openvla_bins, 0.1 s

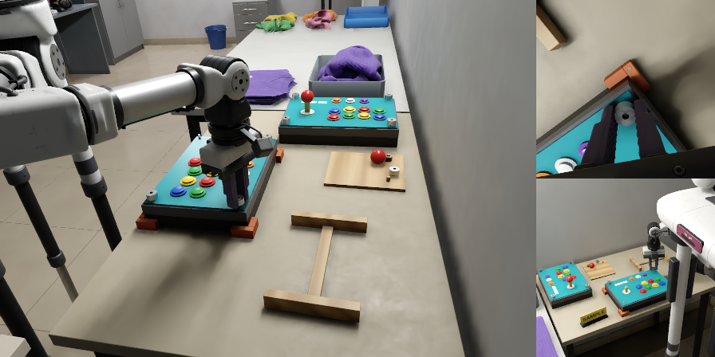R -56 35 733, 6 85 52, -58 45 -68, 19. Base. Camera 480, -7 -85 -52

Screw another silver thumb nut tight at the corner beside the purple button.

128 128 128 131 164 150 0 128 128 128
